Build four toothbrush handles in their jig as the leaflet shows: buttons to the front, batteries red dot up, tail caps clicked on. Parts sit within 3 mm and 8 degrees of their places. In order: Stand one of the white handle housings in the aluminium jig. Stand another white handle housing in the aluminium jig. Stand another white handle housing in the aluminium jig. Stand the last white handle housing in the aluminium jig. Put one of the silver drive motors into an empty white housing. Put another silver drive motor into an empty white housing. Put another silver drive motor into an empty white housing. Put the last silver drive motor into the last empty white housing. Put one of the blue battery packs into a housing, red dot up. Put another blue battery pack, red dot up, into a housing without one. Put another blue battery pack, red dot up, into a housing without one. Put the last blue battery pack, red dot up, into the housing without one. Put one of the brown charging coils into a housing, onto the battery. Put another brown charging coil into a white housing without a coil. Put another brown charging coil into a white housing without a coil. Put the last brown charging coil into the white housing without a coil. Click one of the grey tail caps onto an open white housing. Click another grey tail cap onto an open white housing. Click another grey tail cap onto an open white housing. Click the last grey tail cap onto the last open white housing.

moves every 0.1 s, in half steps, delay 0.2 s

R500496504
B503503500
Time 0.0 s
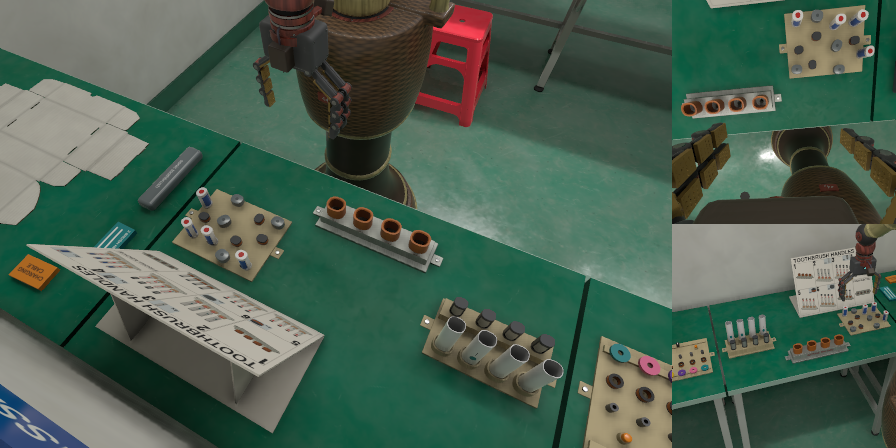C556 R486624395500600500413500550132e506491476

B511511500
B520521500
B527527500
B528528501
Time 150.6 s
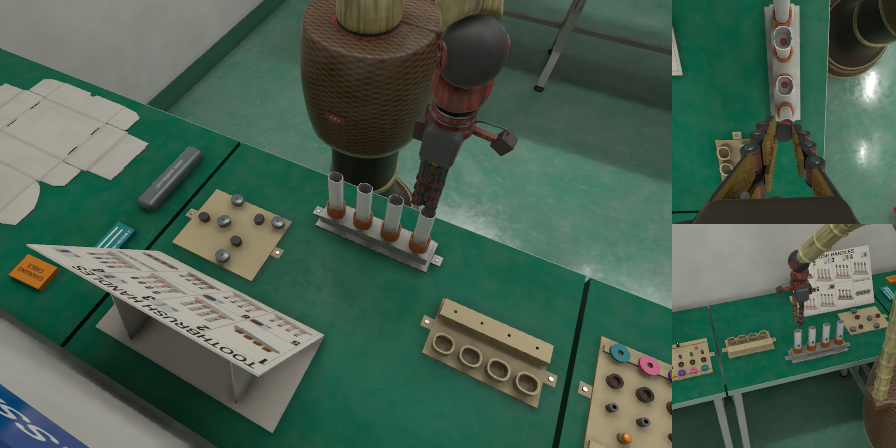C556 R543642365499600501545500589019e529501441

hold
R498500504498500500500
hold
hold
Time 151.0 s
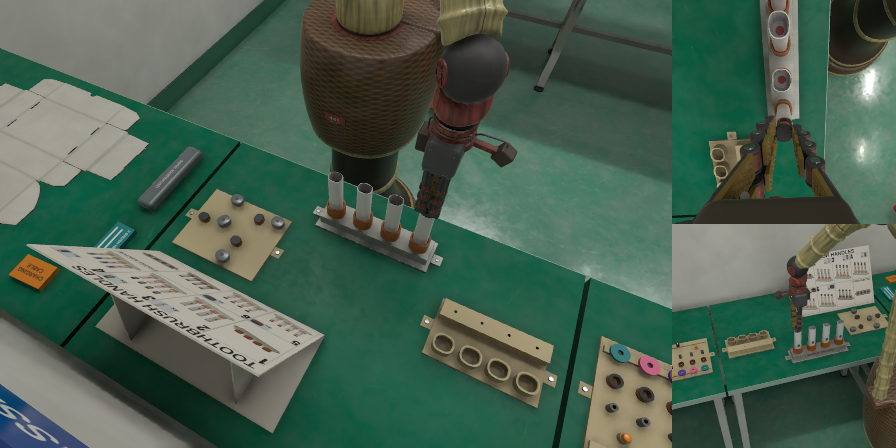C556 R544647365500600500545499589019e531503438

R500498502
R500500502
R500504504
R500506504
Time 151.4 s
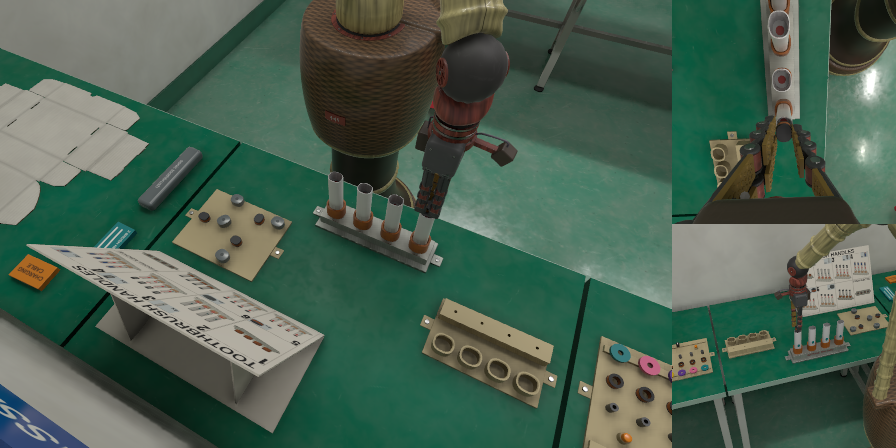C556 R544647365500600500545500589019e531503438

R500506504
R500504502
R500504504
R500506504
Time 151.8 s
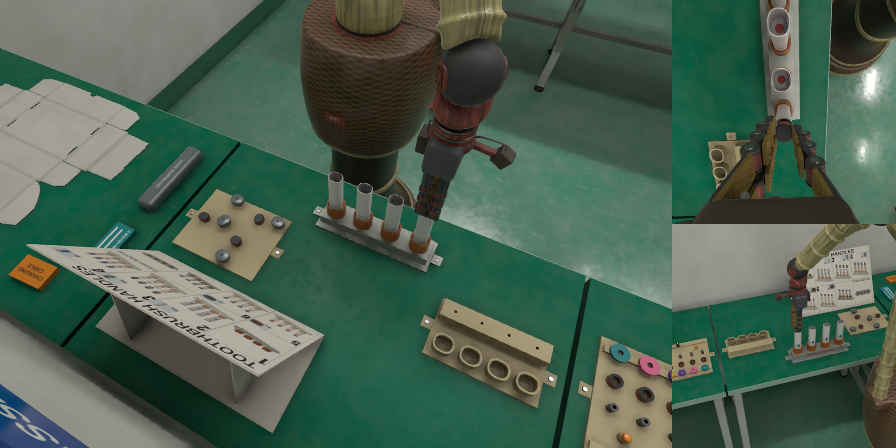C556 R544649365500600500545500589019e531504437

R500506504
R498504502
R498504502
hold
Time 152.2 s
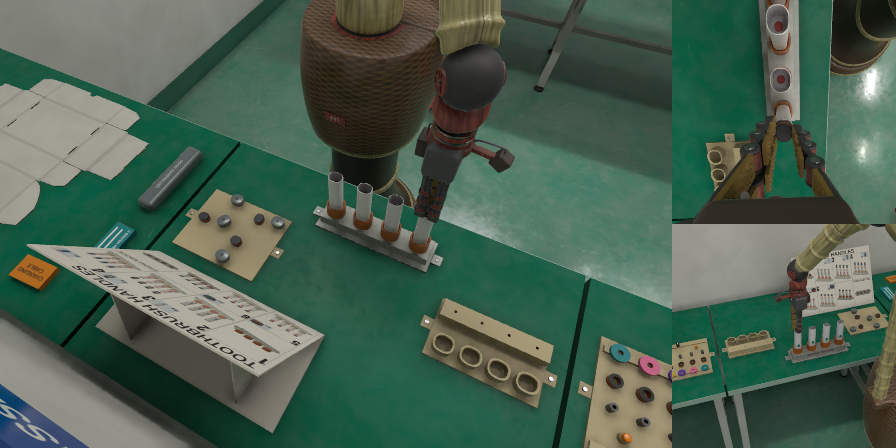C556 R545650365500600500545500589019e531505436

hold
hold
R500496502500500500510
hold
hold
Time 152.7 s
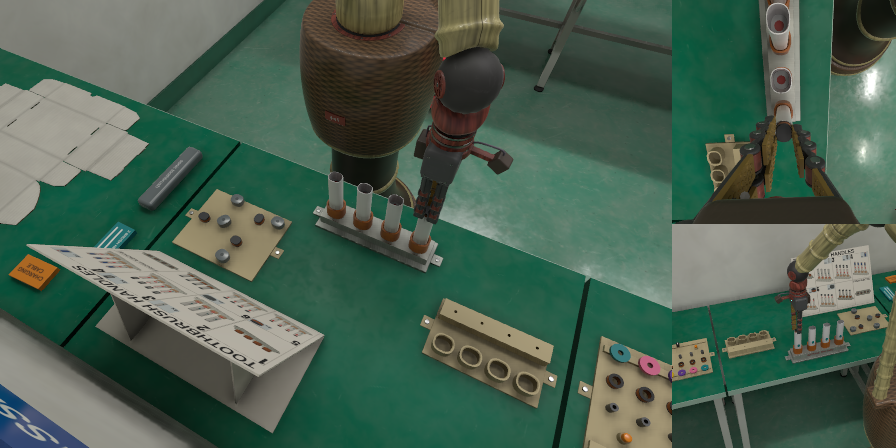C556 R544651365500600500545500589019e531506436

hold
hold
hold
R498492504
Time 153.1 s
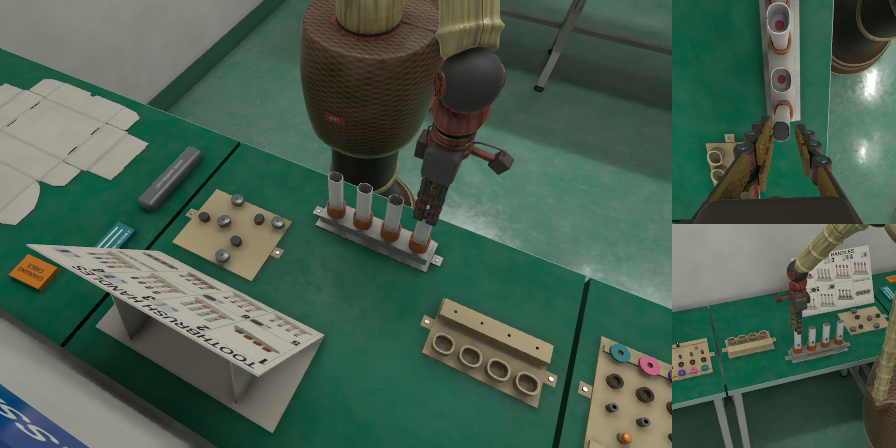C556 R545651364500600500545500589030e531506435

R498484504
R490470504
R474460504
R448462505
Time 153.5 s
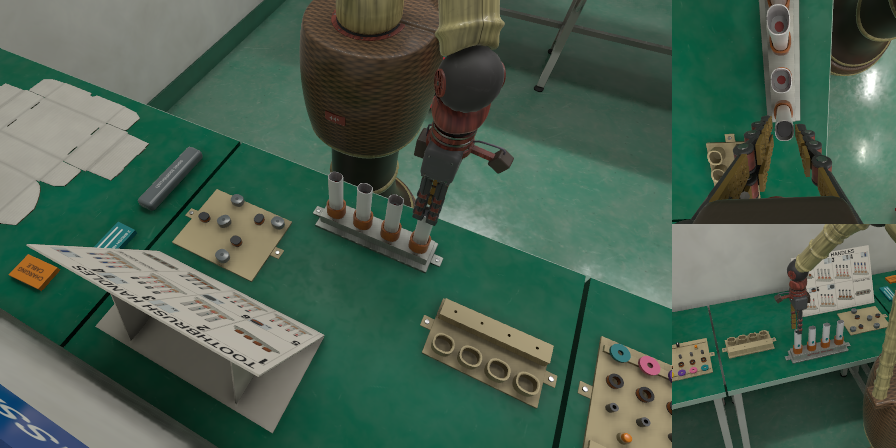C556 R544650365500600500545500589030e531505436

R420474507
R400490509500502500500
R392504508
R390514510
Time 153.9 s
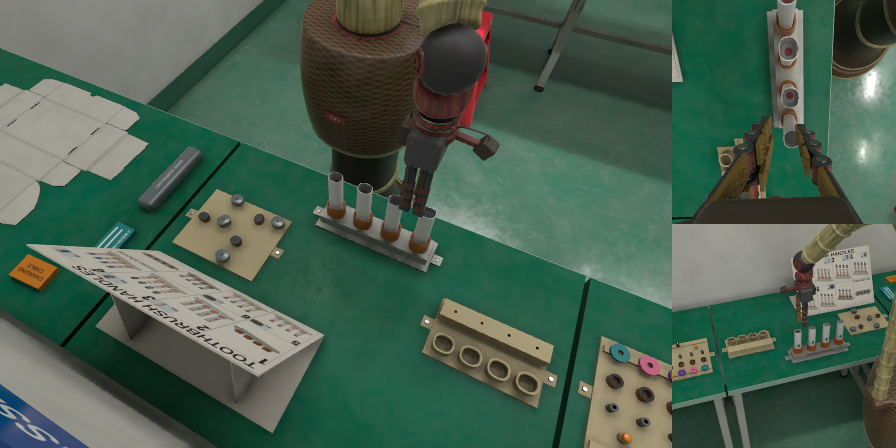C556 R532644365500600500545500589030e524501440

R390518510500502502500
R390522510
R390526508
R392528510
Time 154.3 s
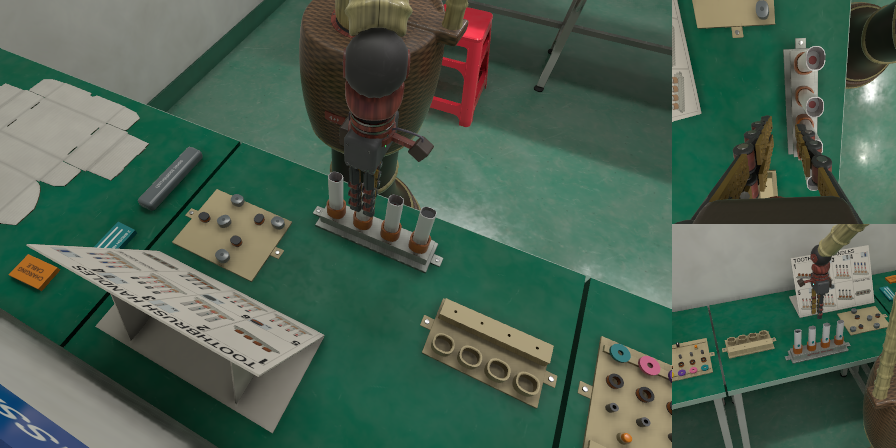C556 R512646366501600500546499589030e516502440

R392528508500502502500
R392528508
R392532508
R392534508500502502500
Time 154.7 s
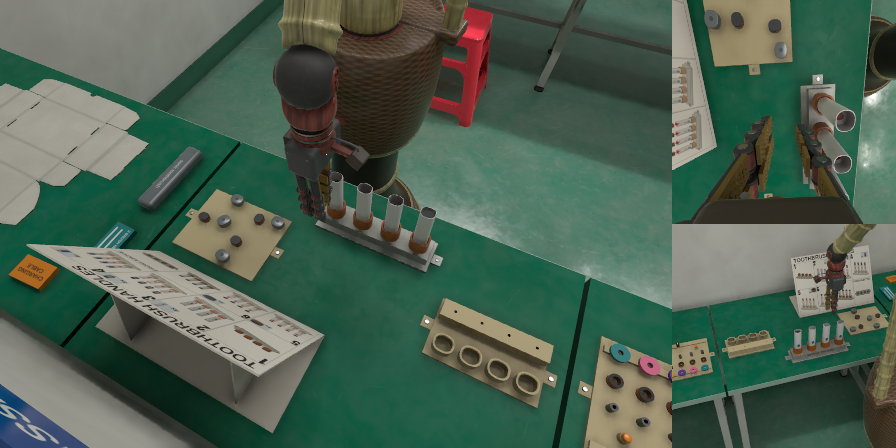C556 R490652368501600500547499588030e506505437

R394536508
R396540508
R398546509
R406552509498502504500
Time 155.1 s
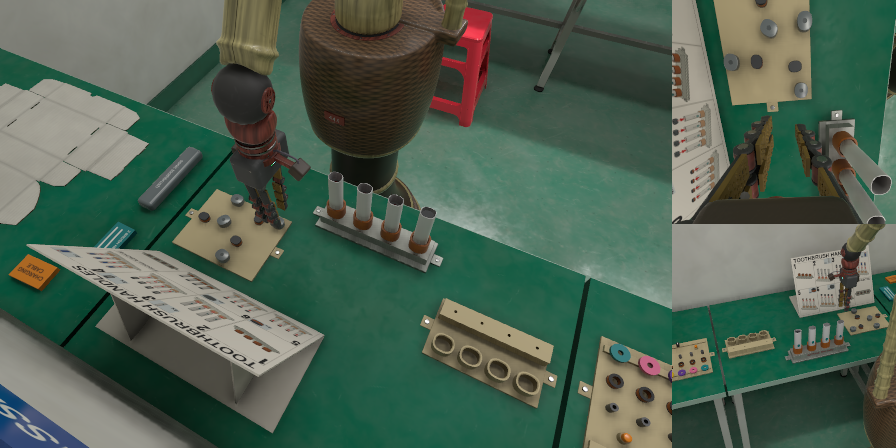C556 R468659369501600501549499587030e494511433

R418558507
R438560505
R462558503
R482548504
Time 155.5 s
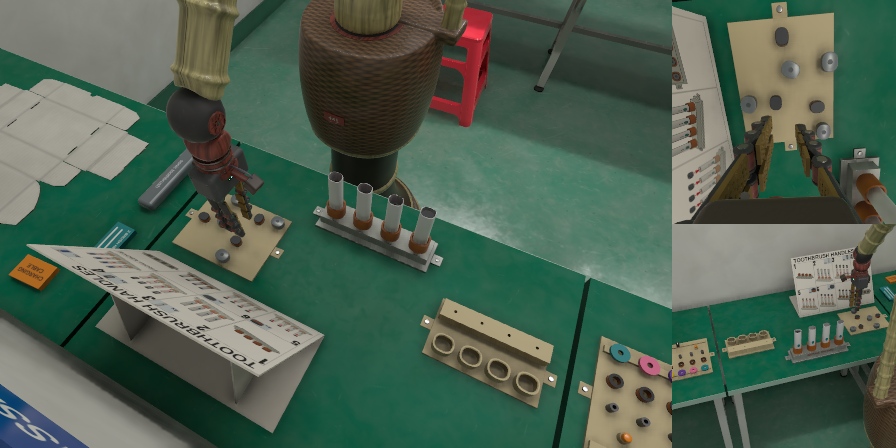C556 R449670370501600500549499587030e482520429

R494532502
R500516502
hold
R502498502500500500500
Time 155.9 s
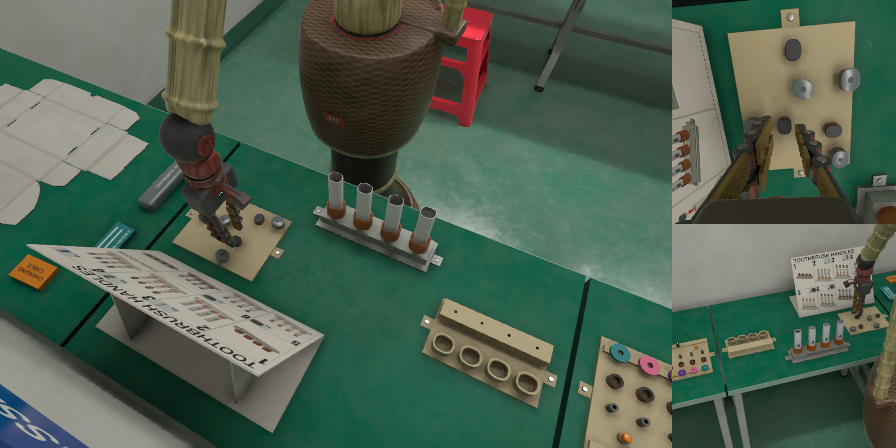C556 R443681370500600500549500587030e477528425

hold
R500498502
R500502504
R500506504
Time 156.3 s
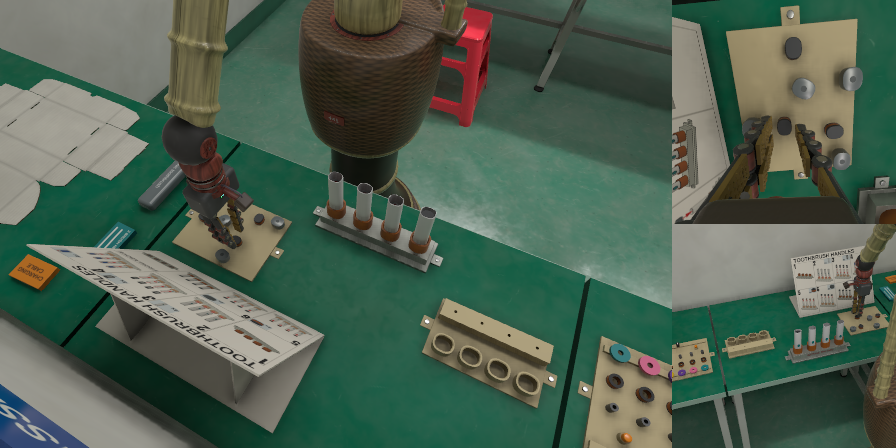C556 R444681370500600500549500587030e477529425

R502512504
R500518502
R500520502
R500514502
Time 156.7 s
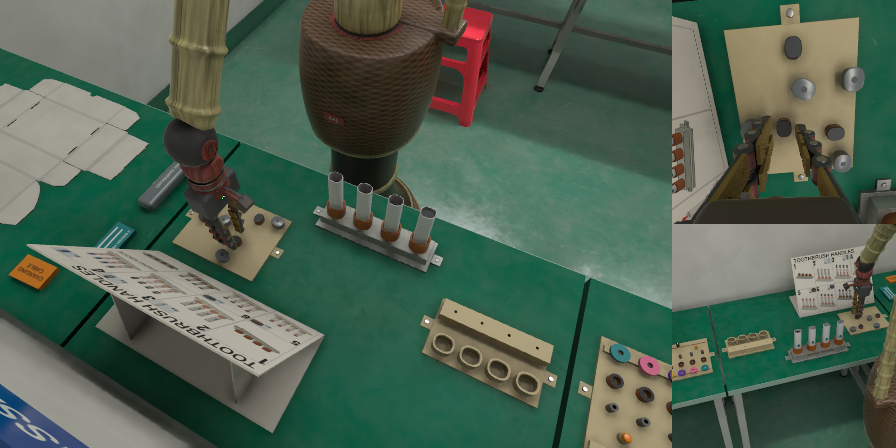C556 R444683371500600500549500587030e476530424

R500506502
hold
hold
R500496502500500500479
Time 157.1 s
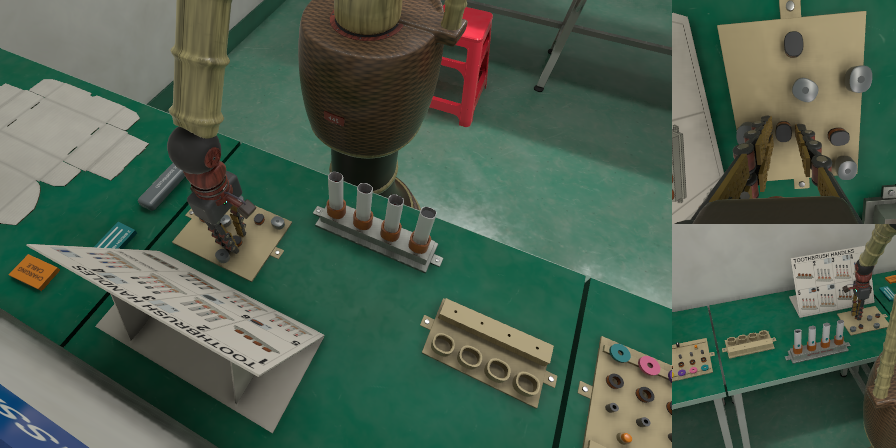C556 R444687370500600500549500587030e476532423

hold
hold
hold
hold
hold
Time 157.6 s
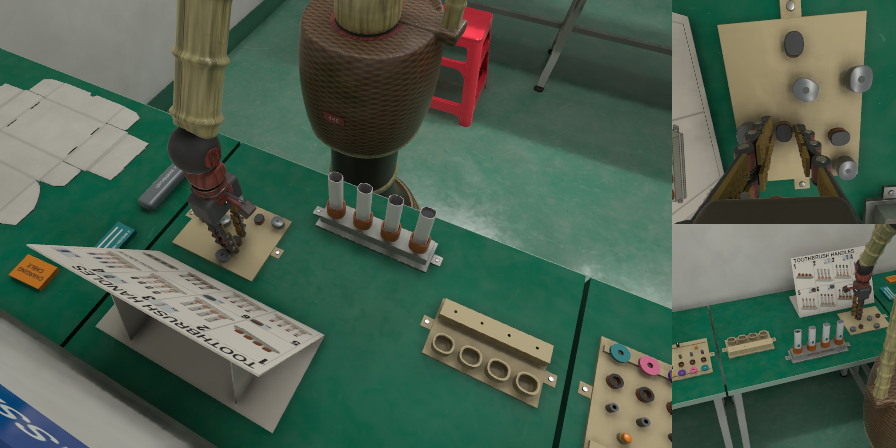C556 R444687370500600501549500587027e476532423

hold
hold
hold
hold
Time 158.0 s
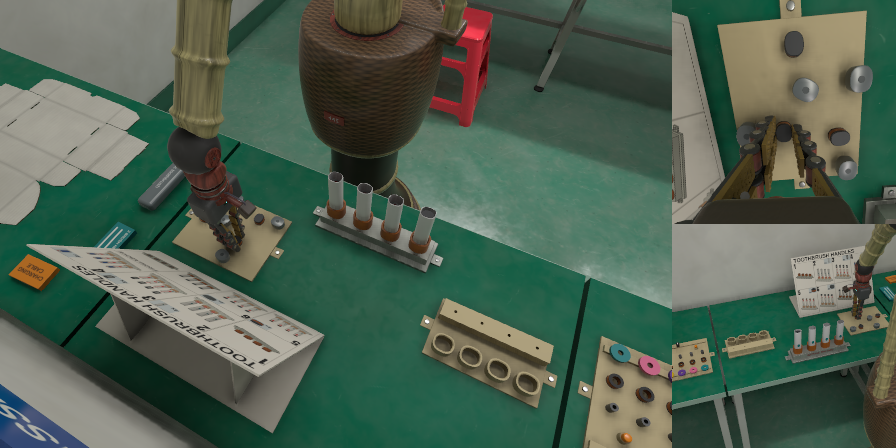C556 R444687370500600501549500587020e476532423

R500486502
R502474502
R512456502
R528442504
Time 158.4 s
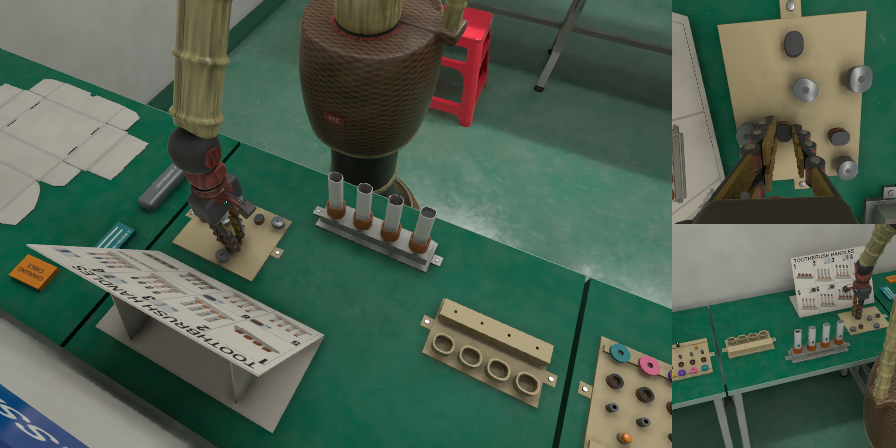C556 R444687370500600501549500587019e476532423

R552430503
R574428503500498498500
R590430503
R596436503
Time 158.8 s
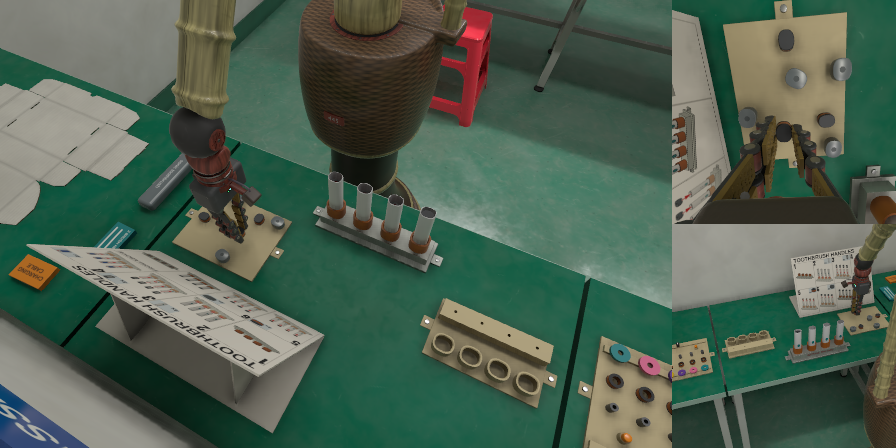C556 R449676371499600500549500587019e481524427

R598442503502498498500
R598444503
R600446503500498498500
R602448503500498498500
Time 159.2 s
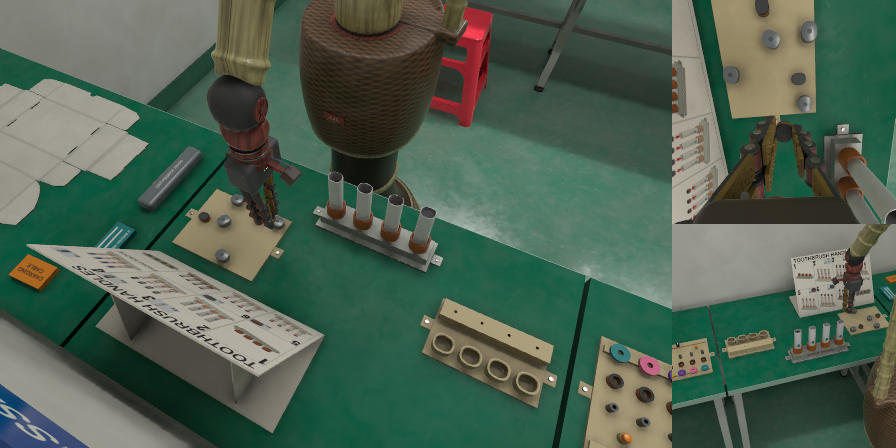C556 R468663371499600500548500588019e494513432

R604450506
R602450503502498498500
R602450503
R604452504500498498500
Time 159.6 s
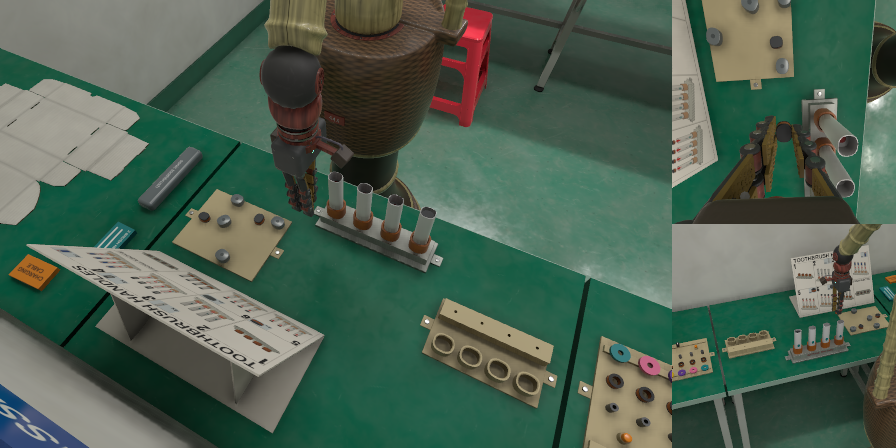C556 R489653371499600500547501588019e506505438

R606458504500498498500
R604464504
R594476503
R582490503500498498500
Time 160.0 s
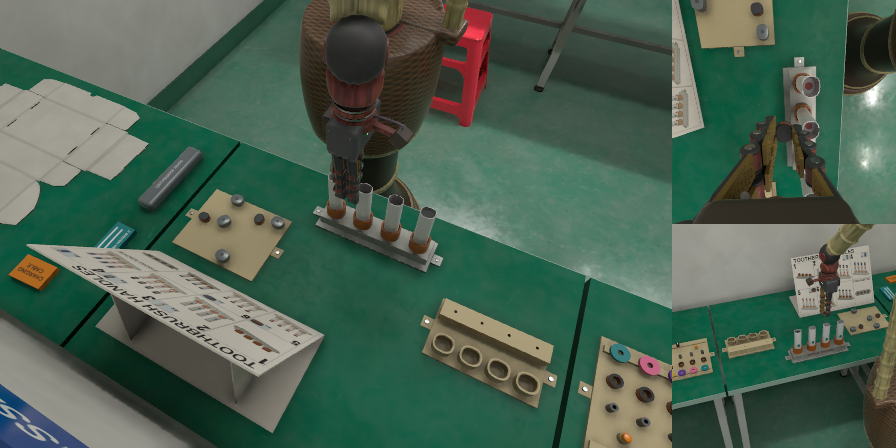C556 R510644372499600500546501589019e516499444

R558510503
R536526505
R516528504
R506522504500500498500
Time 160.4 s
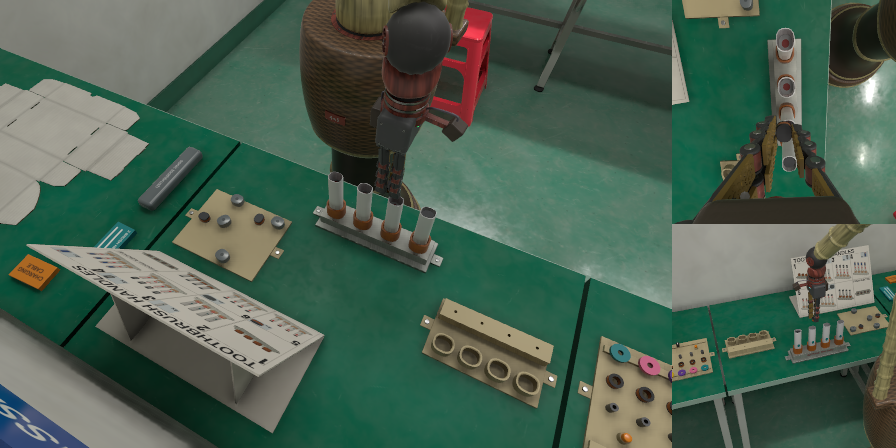C556 R527642372499600500545500589019e523498445

hold
hold
R500496502
hold
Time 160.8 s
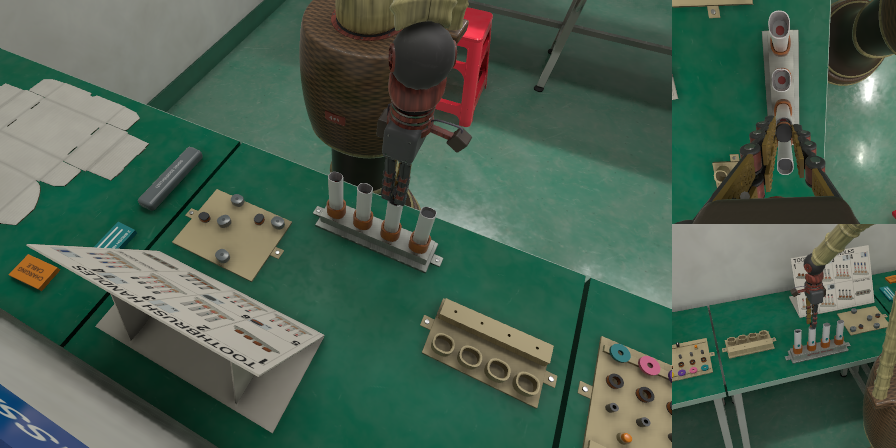C556 R530647372500600501545499589019e524501442

hold
R498502502
R498506502
R500508502
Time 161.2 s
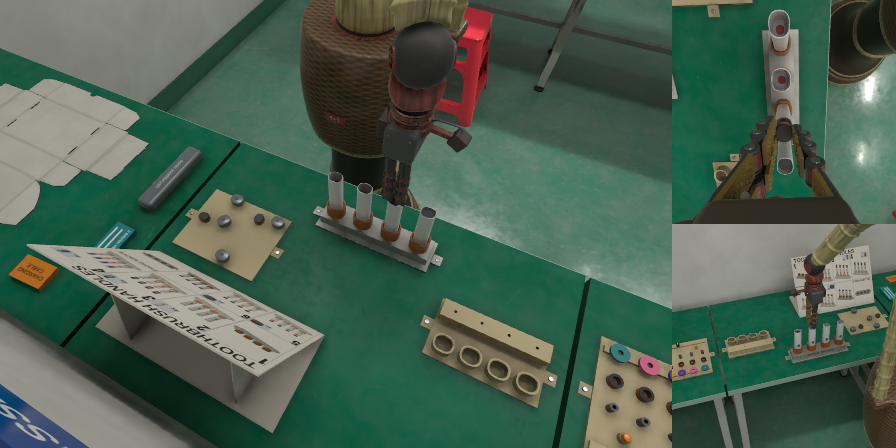C556 R530647372500600500545500589019e524501442

R500508502
R500506504
R500506504
R500504502
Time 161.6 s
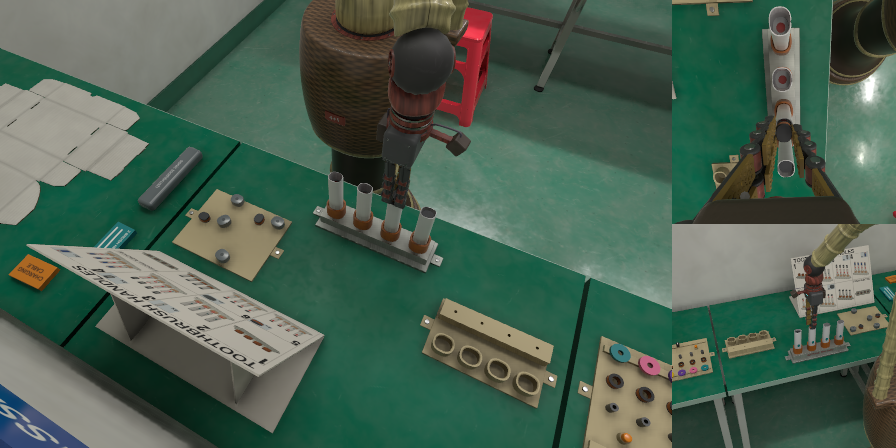C556 R530649372500600500545500589019e524502441

R498504502
hold
hold
R500496504
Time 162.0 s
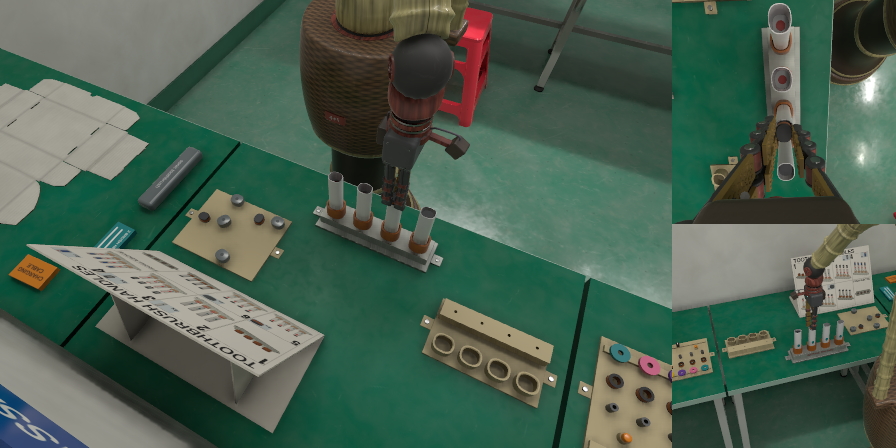C556 R530651372500600501545499589019e524502440

hold
hold
hold
R500496502500500500510
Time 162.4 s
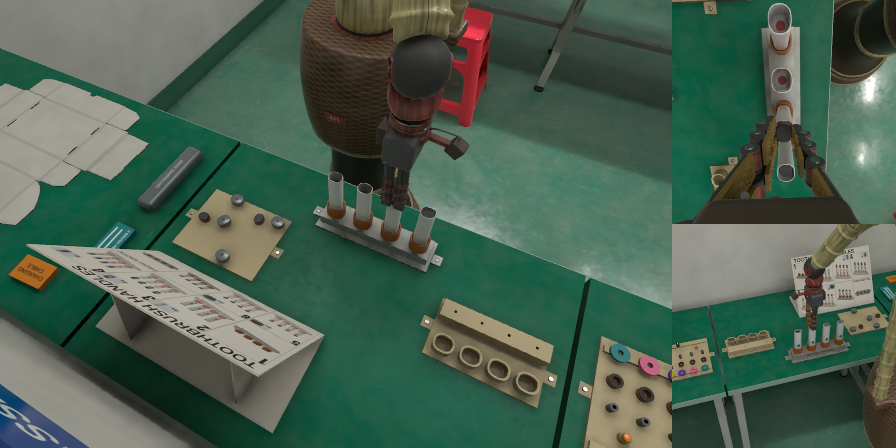C556 R530651372500600500545500589019e524502440

hold
hold
hold
hold
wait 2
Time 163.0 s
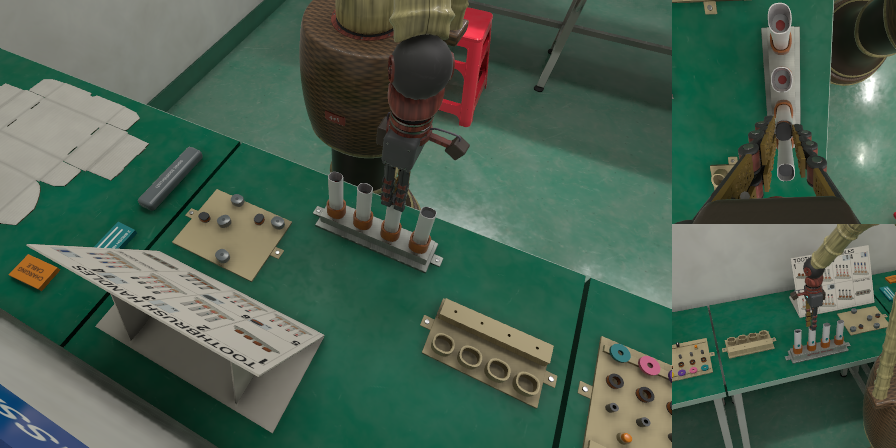C556 R530651372500600501545499589025e524502440

hold
R498492504
R498482504
R488468504
R472456506
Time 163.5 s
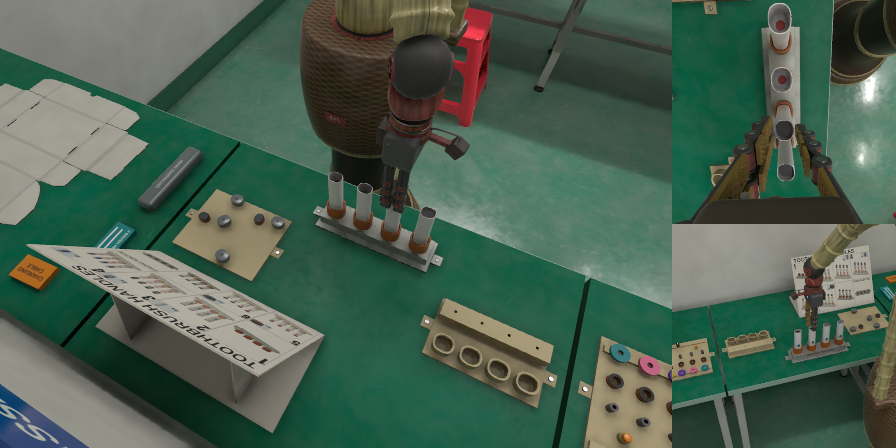C556 R530651372500600501545499589030e524502440

R444458511
R416470515
R394488518500500500500
R386504516
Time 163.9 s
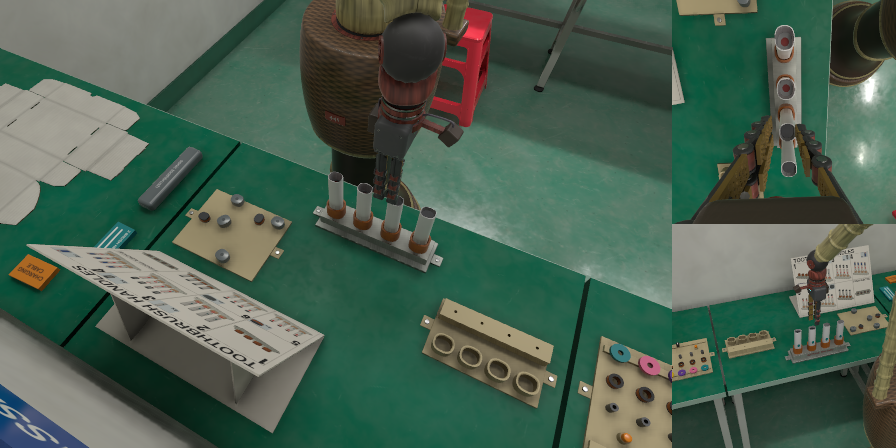C556 R524644373500600500545500589030e522499445

R386516518
R386522518
R386526518
R386528520
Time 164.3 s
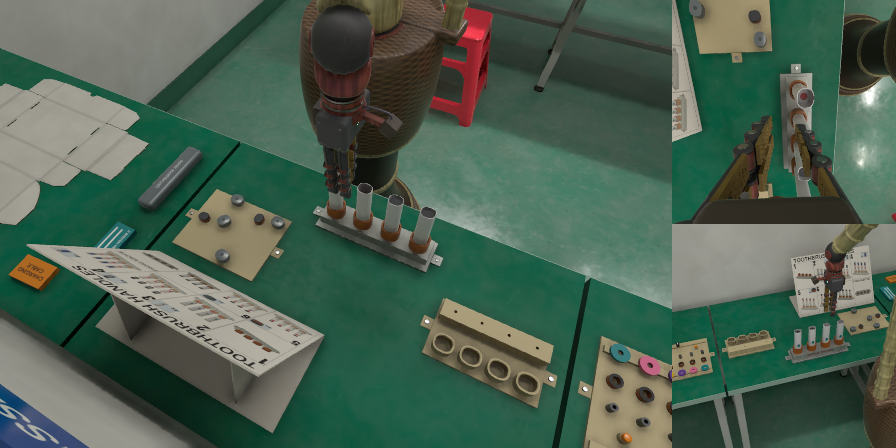C556 R502644376501600500545499589030e512498446

R388532520
R388532518
R388534518
R388534518
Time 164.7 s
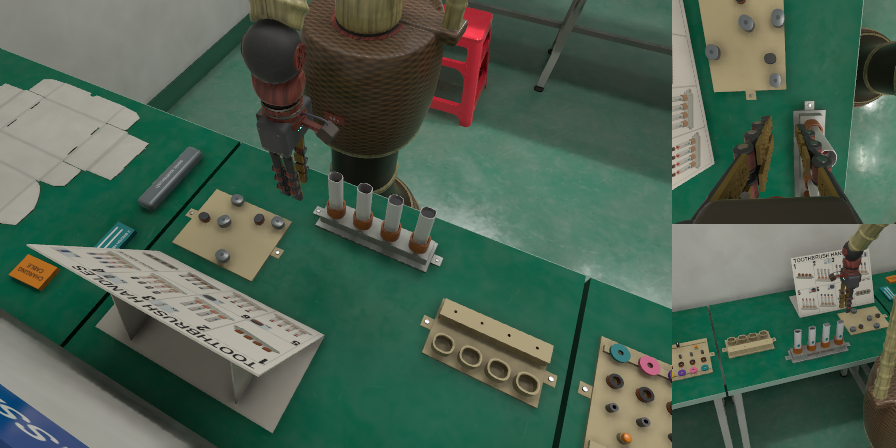C556 R479650379501600500545499589030e501502444

R390536520
R390538518
R390540518
R392546518
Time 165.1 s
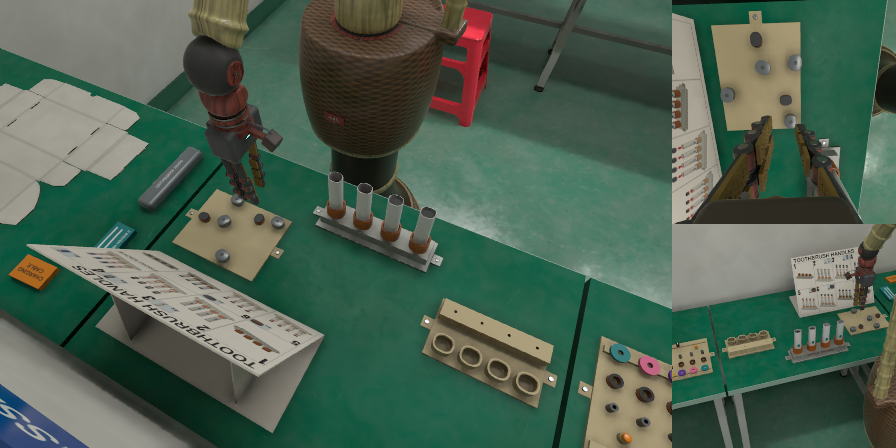C556 R456658382501600500545499589030e489508441

R398552517
R408558515
R428560513
R454558509
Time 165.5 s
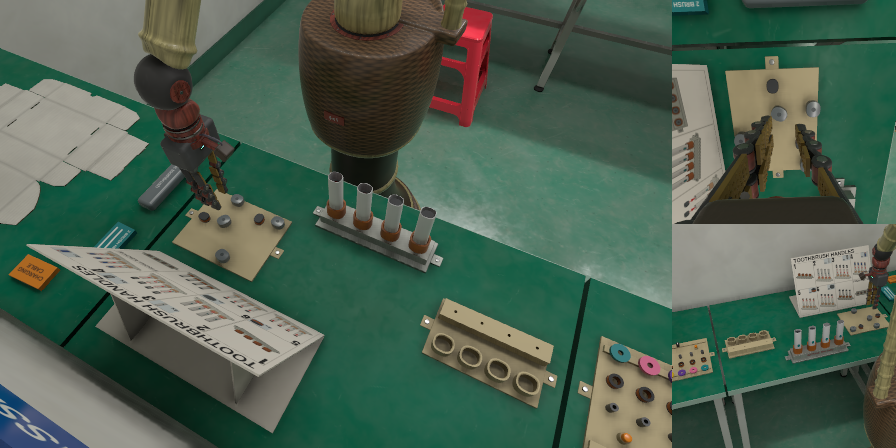C556 R434667385501600500545499589029e475517438

R478548506
R494534502
R500518502
R502506500
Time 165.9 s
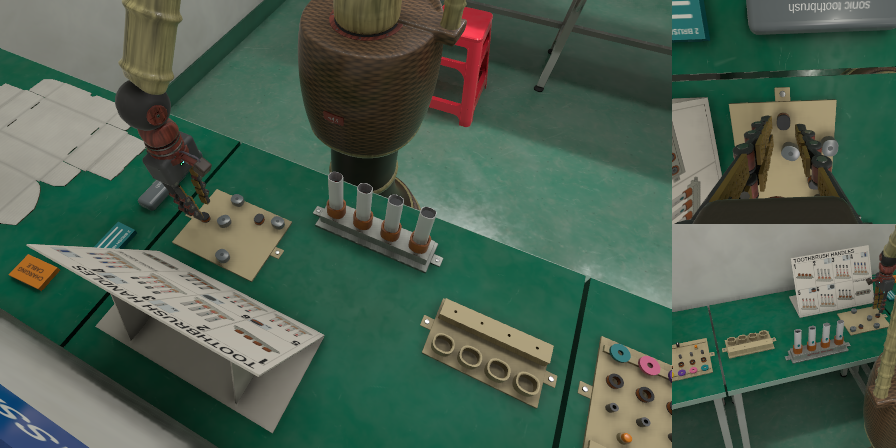C556 R423679387501600501545499589030e465527435

hold
hold
hold
hold
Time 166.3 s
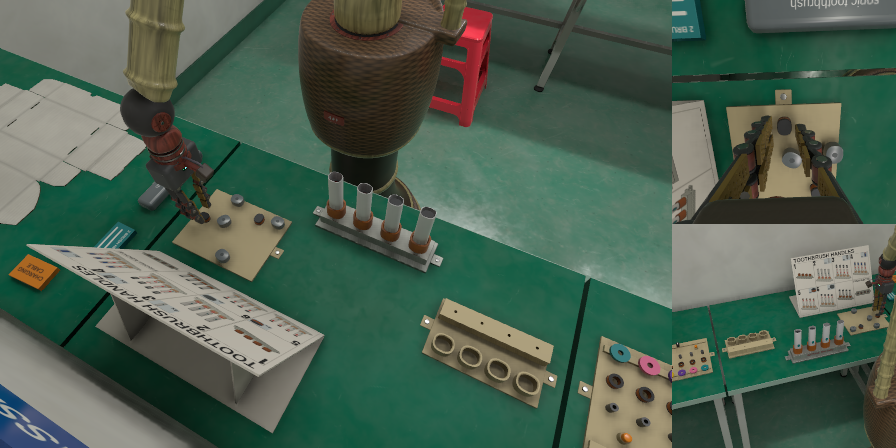C556 R423682387500600500545500589030e465528434

hold
R502496502
hold
R502496502
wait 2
R502502502
R502508502498498500500
R502518504
R500520502
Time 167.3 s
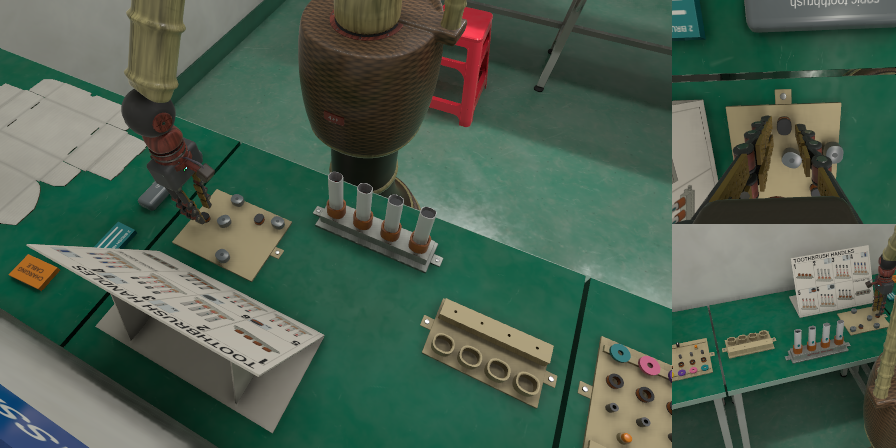C556 R423682387500600500545500589030e465529434

R500516502
R500508500500500500500
hold
hold
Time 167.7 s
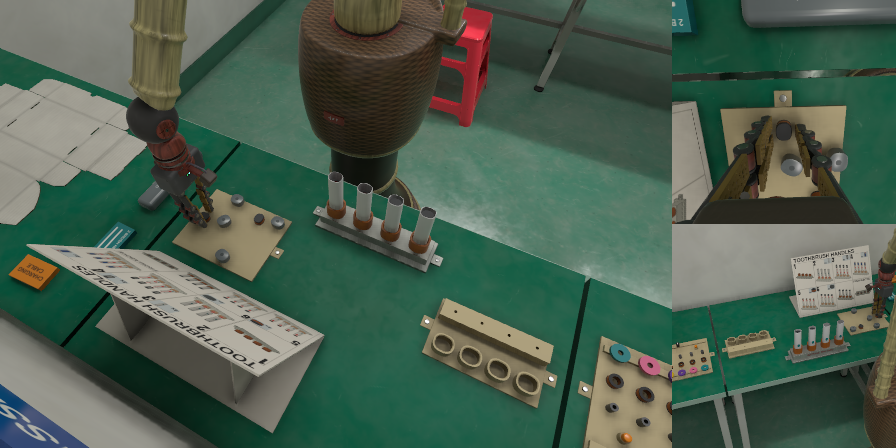C556 R423686387500600500544500590030e463531433

R500496502500500500479
hold
hold
hold
hold
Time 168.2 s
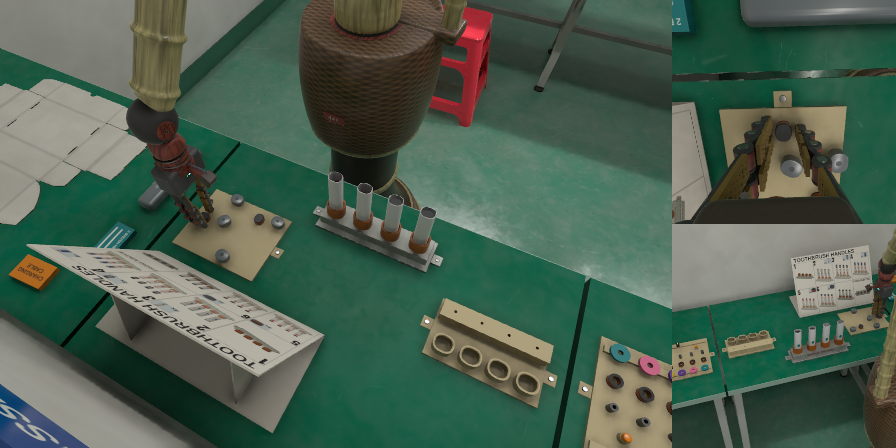C556 R423687387500600500544500590030e463532432

hold
hold
hold
hold
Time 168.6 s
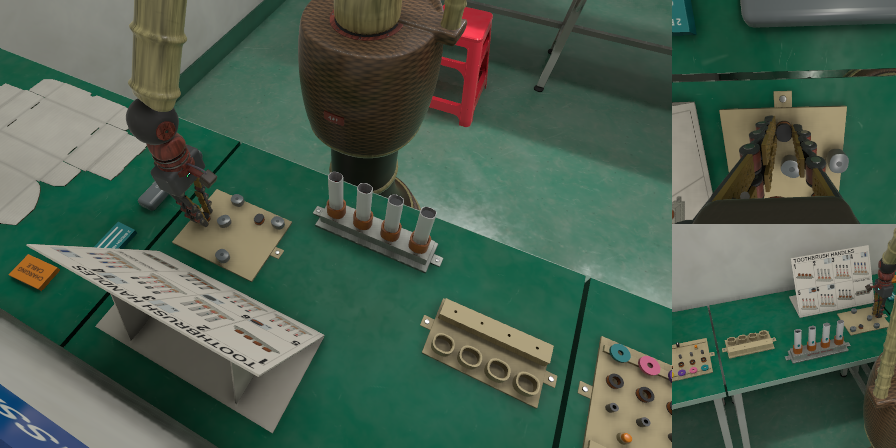C556 R423687387500600500544500590020e463532432

hold
R502486502
R504474502
R518454498
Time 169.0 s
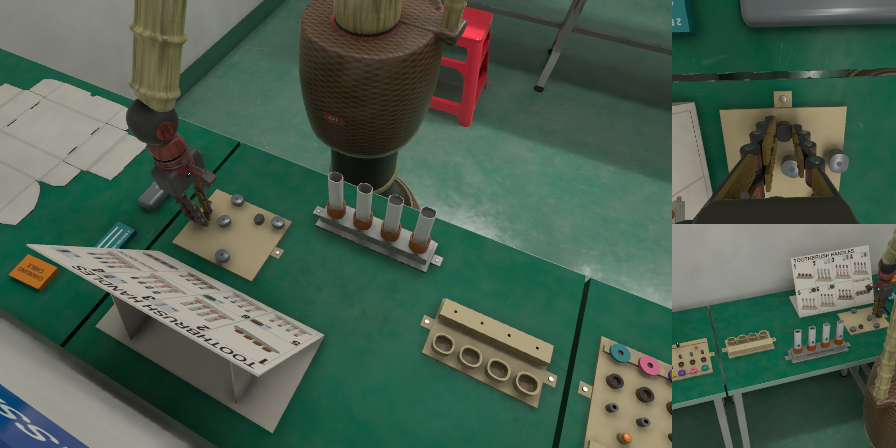C556 R423687387500600500544500590019e463532432

R536438499
R560428497
R582426495
R596432493
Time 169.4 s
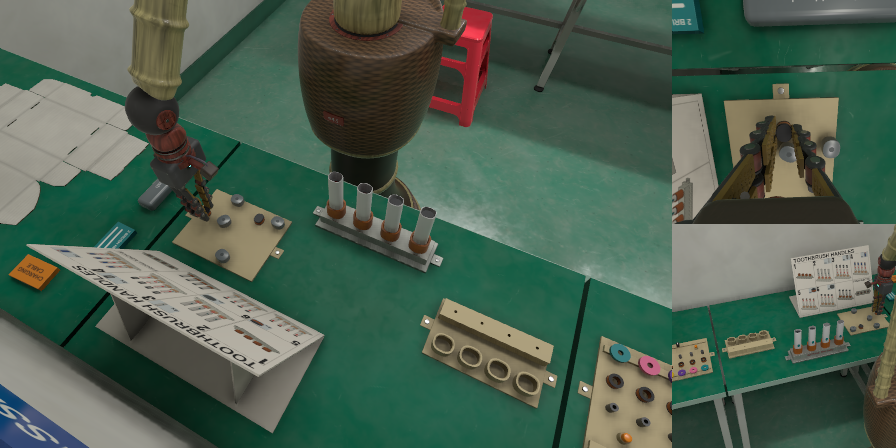C556 R426679387500600500544500590019e467526435

R602438491
R606444492
R606446492
R606448494
